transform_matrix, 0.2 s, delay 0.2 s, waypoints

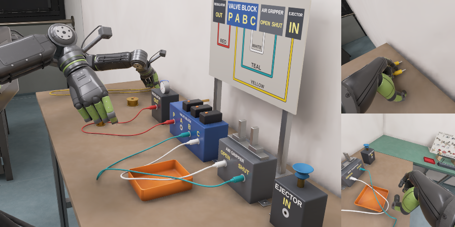R 453 -435 195, 41 8 -91, 19 -98 0, 13, tips 17 27 106, 17 67 108, 7 43 74, -10 40 66, -21 39 60. L 652 372 13, 42 -1 -91, -2 -100 0, 45, tips 14 -6 122, 15 -88 124, 6 -44 74, -10 -40 66, -21 -39 60. Base. Camera 471 -1218 508, 13 92 -36, 99 -14 0
right matrix: 0.890 0.193 0.412 0.453 0.175 -0.981 0.081 -0.435 0.420 0.000 -0.908 0.195; gripper: 0.013; thumb: 0.017 0.027 0.106; index: 0.017 0.067 0.108; middle: 0.007 0.043 0.074; ring: -0.010 0.040 0.066; little: -0.021 0.039 0.060
left matrix: 0.905 -0.018 0.425 0.652 -0.015 -1.000 -0.011 0.372 0.425 0.004 -0.905 0.013; gripper: 0.045; thumb: 0.014 -0.006 0.122; index: 0.015 -0.088 0.124; middle: 0.006 -0.044 0.074; ring: -0.010 -0.040 0.066; little: -0.021 -0.039 0.060
base: 0.000 0.000 0.000

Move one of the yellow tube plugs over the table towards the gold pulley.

right matrix: 0.890 0.193 0.412 0.453 0.176 -0.981 0.080 -0.434 0.420 0.001 -0.908 0.195; index: 0.017 0.067 0.107
left matrix: 0.911 -0.023 0.411 0.652 -0.022 -1.000 -0.007 0.386 0.411 -0.003 -0.912 0.013; gripper: 0.043; thumb: 0.012 -0.008 0.121; index: 0.014 -0.089 0.124
